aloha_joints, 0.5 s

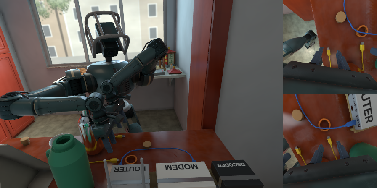R joints 98 48 -95 119 -89 78 15, 411 -139 94, 11 14 -98, 83 -55 1, 44. L joints 125 -7 -108 116 -71 71 154, 272 -41 96, 19 18 -97, 65 -76 -1, 44. Torso joints 266. Base. Camera 947 -239 533, -84 40 -37, 45 89 -6
[2.183, -0.130, -1.886, 2.023, -1.238, 1.237, 2.680, 0.40, 1.703, 0.834, -1.667, 2.075, -1.549, 1.359, 0.258, 0.40, 0.266, 0.000, 0.000, 0.000]

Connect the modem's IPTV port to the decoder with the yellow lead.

[2.114, -0.211, -1.934, 2.005, -1.261, 1.145, 2.822, 0.40, 1.622, 0.843, -1.707, 2.091, -1.630, 1.298, 0.170, 0.40, 0.266, 0.000, 0.000, 0.000]
